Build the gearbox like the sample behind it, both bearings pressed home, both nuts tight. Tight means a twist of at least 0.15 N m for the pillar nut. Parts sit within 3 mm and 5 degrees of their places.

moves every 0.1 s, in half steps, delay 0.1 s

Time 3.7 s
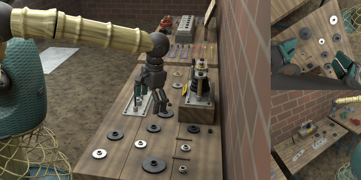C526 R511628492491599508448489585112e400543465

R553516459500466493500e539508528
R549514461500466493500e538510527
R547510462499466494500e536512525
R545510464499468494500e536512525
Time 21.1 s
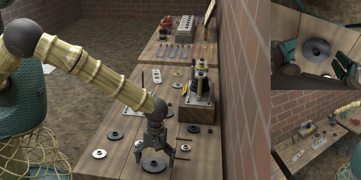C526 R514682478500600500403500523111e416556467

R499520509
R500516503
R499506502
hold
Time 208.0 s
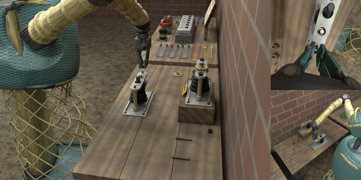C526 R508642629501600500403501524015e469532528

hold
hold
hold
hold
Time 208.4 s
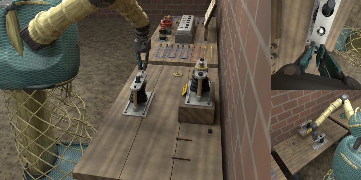C526 R507645629500600500403500524015e470532528

R499502502
R499506502
R499506502
R500506500
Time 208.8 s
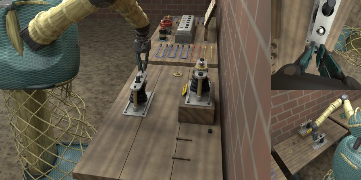C526 R507646629500600500403500524015e470532529

R500508500
R500508500
R500508500
R500508500
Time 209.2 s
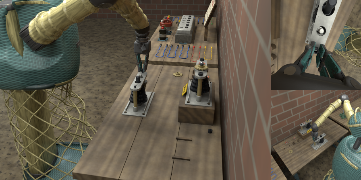C526 R507647629500600500403500524015e471533529

R499510502e506510499
R500506503
R499500502
hold
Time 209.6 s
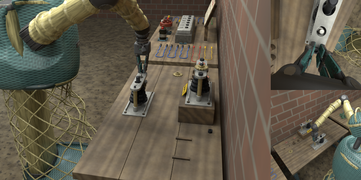C526 R507648629500600500403500524015e471534529

hold
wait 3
R500500503500520500500
R500500503500546500500
R500500503500570500500
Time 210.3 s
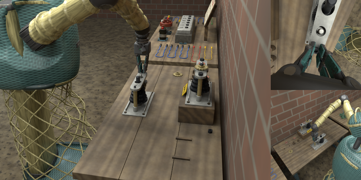C526 R507648629500600500404500529015e471533530

R500500503500590500500e496472519
R499500504500598500500e496474519
R499500504499598502500
R499500504499598502500e496466527
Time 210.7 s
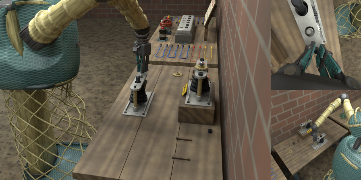C526 R507648629500600500433500574015e470528533

R499500504499600502500
R499500504500600500500e495464531
R499500504499600502500
R499500504499600502500e494462540
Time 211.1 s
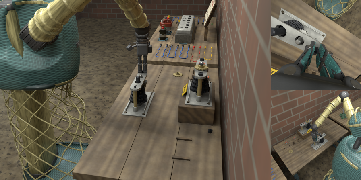C526 R507648629500600500512500599015e469520540

R498500506499600502500
R498500506499600502500e492458546
R498500506499600502500
R498500506499598502500e490456556
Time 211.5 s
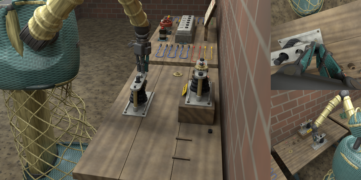C526 R507648629500600500577500563015e467511549

R498500506499600502500
R497500508499600502500e489456568
R497500508499596502500e490460566
R497500508499580502500e487458574
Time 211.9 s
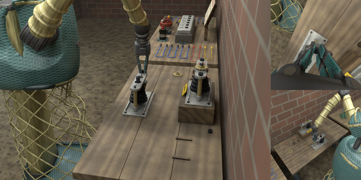C526 R507648629500600500600500493015e464500562

R494502508500564503500e480450608
R494502508500558503500e475448632
R494502508499556502500e476458630
R496502509499552502500e479472613
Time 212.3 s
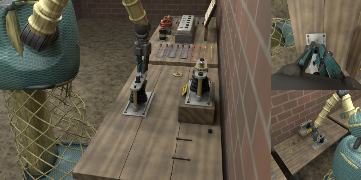C526 R507648628500600501582500442015e460490584

R496502509499538502500e487484581
R496502509499518502500e495494538
Re501500513
hold
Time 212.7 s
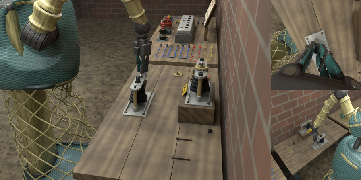C526 R508648628501600500563499422015e456486601

hold
R499500502500500500500
hold
hold
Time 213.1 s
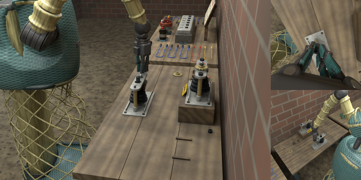C526 R508648628501600500562499421015e456486602

hold
R500500500
hold
hold
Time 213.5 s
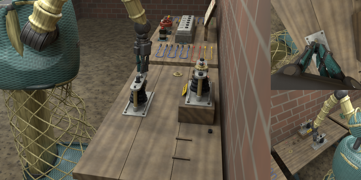C526 R508648628501600500562499421015e456486601

hold
R500500500500500500513
hold
hold
hold
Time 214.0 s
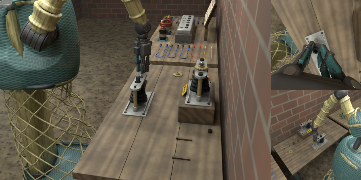C526 R508648628500600500562500421029e456486601

R499500502500494500500
R497500505502474501500e500500500
R495502507502452501500e500500507
R497500505501430498500e504504488
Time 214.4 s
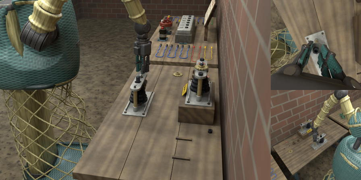C526 R507648629500600500568500427028e456486601

R499500504501414498500
R500500500501404498500e515516430
R500500500503398500500
R502498501502398501500
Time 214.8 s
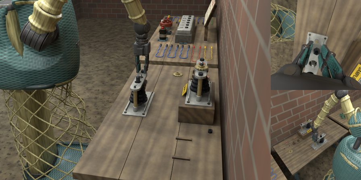C526 R507648629500600500598500481028e458487593

R502498501501398498500e519530415
R500500500501398498500
R501500498501398498500e519542415
R501500498501398498500
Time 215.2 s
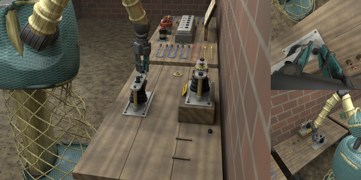C526 R507648629500600500582500557028e462494575

R500500500500396500500e517548421
R500500500500398500500
R500500500502398501500e514550432
R500500500503398500500e513550436
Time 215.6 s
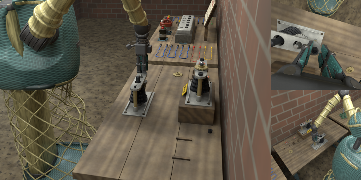C526 R507648629500600500517500598028e465504558

R500500500501398498500e512548442
R500500500501398498500
R500500500500398500500e508544457
R500498500500398500500
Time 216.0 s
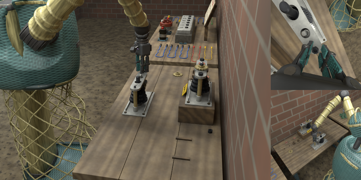C526 R507649629500600500442500582028e468514545

R500500500501398498500e508540464
R500500500501396498500e508542464
R500500500500398500500
R499500502500398500500e506536475
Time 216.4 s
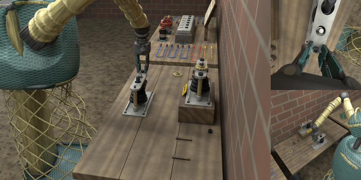C526 R507648629500600500401500516028e470523536

R499500502501396498500
R500500500501396498500e505534476
R500500500500398500500
R502500501500398500500e505532479
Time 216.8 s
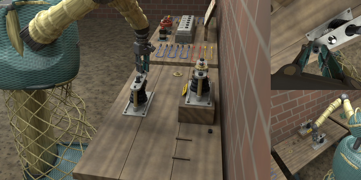C526 R507648629501600500414500449028e471531531

R502500501500398500500
R498500499500396500500e502530480
R499500502503396500500
R500500500500398500500e502526484
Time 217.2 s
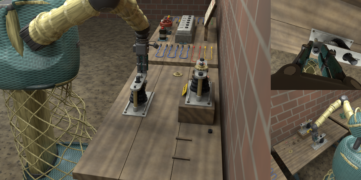C526 R507648629500600500475500403028e471537527

R500500500500400500500
R499502502500422500500
R500500503501450498500e502512494
R499500502500476500500
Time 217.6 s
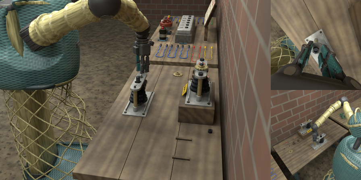C526 R507649629500600500553500415028e472542525

hold
hold
R502500501500500500472
hold
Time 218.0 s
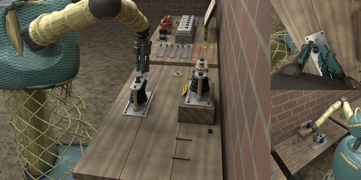C526 R507649629500600500562500422028e472543524

R499500502
hold
R499500502500502500500
R499500502500520500500
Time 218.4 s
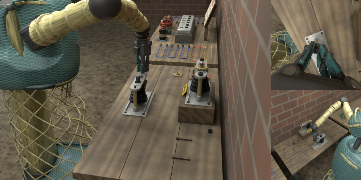C526 R507649629500600500562500422018e472543524

R499500502500544500500
R499500502500572500500e498488506
R499500502500592500500
R499500502500602500500e497478510
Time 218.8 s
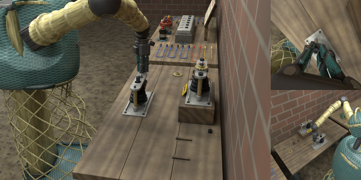C526 R507649629500600500534500406018e472541525

R499500502499604502500
R498500503499604502500e498474516
R498500503500604500500
R498500503500602500500e497472518
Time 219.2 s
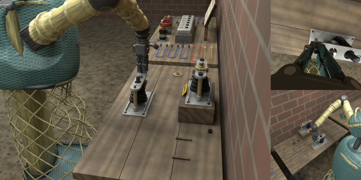C526 R507649629500600500457500410018e471535528

R498500503499602502500
R498500503499604502500e498470523
R498500506499604502500
R498500506499602502500e497468525
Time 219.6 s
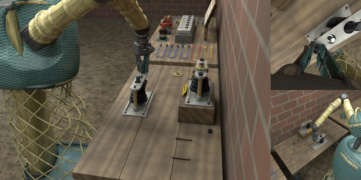C526 R507649629501600500409501458018e470528533

R498500506500602503500
R498500506500604503500e495466531
R498500506499606502500e495462535
R498500506499608502500
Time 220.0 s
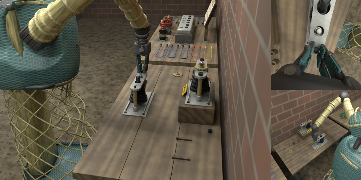C526 R507649629500600500406500535018e469521539

R498500506500610500500e493456544
R498500506500608500500
R498500506502608501500e491454555
R498500506499608502500e488454558
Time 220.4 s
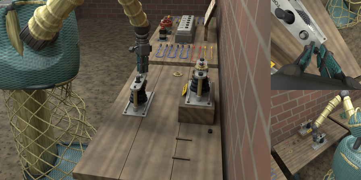C526 R507649629500600500473500596018e467511549

R498500506499608502500
R498500506499608502500e486452571
R497500508499608502500
R497500508499608502500e485456583
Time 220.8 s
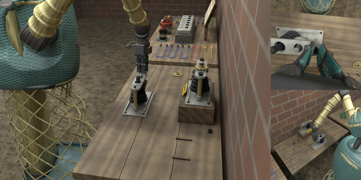C526 R507649629500600500552500585018e464500563

R497502508499610502500e484460584
R497502508499610502500e484464589
R495502507499608502500e484468589
R495502507499608502500e485474587
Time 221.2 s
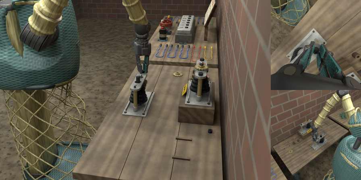C526 R507649629500600500598500518018e460491581

R495502507500608503500
R494502508500600503500
R494502508499580502500e485488583
R494502508500552503500e490492569
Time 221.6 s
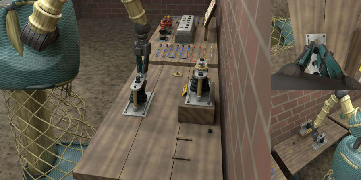C526 R508648628501600500581499442018e457486600

R494502508500524503500e495498538
hold
hold
hold
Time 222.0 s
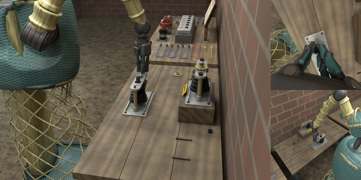C526 R508648628501600499565499424018e455485609

R499498502500500500500
hold
hold
hold
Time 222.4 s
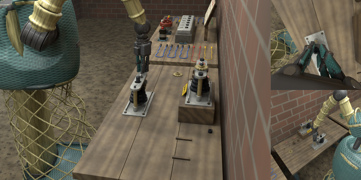C526 R508648628501600499564499423018e455485609

R500500500500500500500
hold
hold
hold
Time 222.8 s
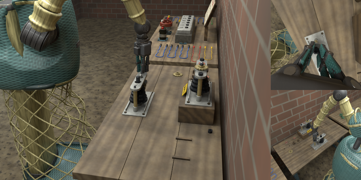C526 R508648628501600500564499423018e455485609

R500500500500500500510
hold
hold
hold
R499500502500498500500
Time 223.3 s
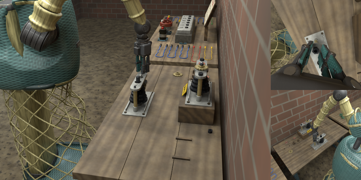C526 R508648628501600500564499423028e455485609

R497500505502478501500e501500496
R494502508502456501500
R497502505502430501500
R499500502501408498500
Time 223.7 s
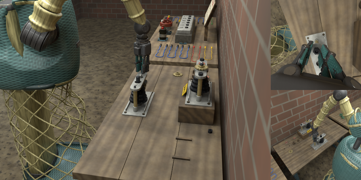C526 R507649629500600500576500435028e455485608

R500498500501398498500
R500498500500398500500e517516421
R500500500503398500500
R501500498503396500500
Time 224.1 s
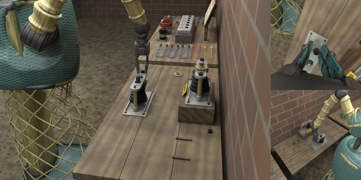C526 R507649630500600500600500504028e458487594

R501500498501398498500e518528419
R500498503501398498500
R500500500500398500500e517540417
R501500498500398500500
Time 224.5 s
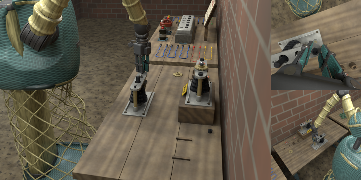C526 R507649630500600500567500574028e462494576

R500500500501398498500e517546421
R500498500501398498500
R500500500500398500500e514548432
R500500500500398500500
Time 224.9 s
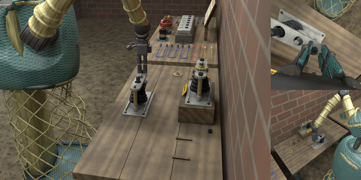C526 R507648629500600500494500600028e465503558

R500500500502398501500e512548442
R500500500503398500500e512548445
R500500500501398498500e512546452
R500500500500398500500
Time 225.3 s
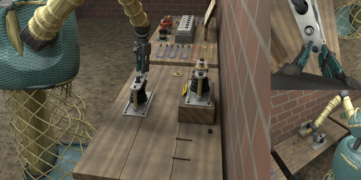C526 R507649629500600500425500566028e468514545

R499500502500398500500e507542463
R499500502501398498500
R500500500501396498500e505538469
R500500500500396500500
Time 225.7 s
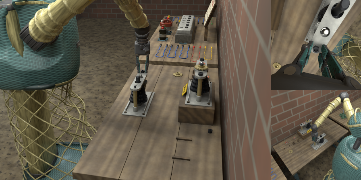C526 R507649630500600500400500503028e470523537

R500500500500398500500e505534472
R500500500501398498500
R500500500501398498500e503532475
R500500500500396500500
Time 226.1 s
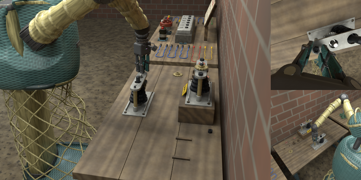C526 R507649629500600500435500424028e471531531

R500500500500398500500e504530481
R500500500500398500500
R500500500500396500500e503528482
R499500502500400500500
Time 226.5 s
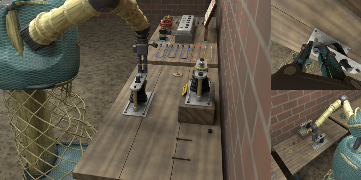C526 R507649629500600500508500400028e471537527

R499500502502424501500
R500502500502450501500e501516491
R500502500500474500500
hold
